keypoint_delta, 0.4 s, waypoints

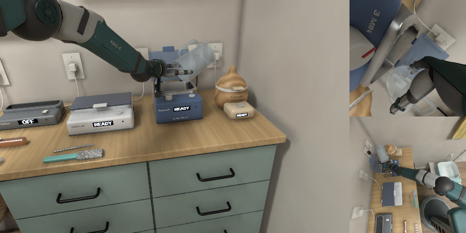R 25 254 903, 91 13 40, -41 11 90, 96, tips 15 -14 122, 22 103 125, 4 100 126. Camera 1198, -2 46 89, 100 4 0

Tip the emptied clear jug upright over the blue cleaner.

R506460486484556498503524483t499534504i499474504m500483499
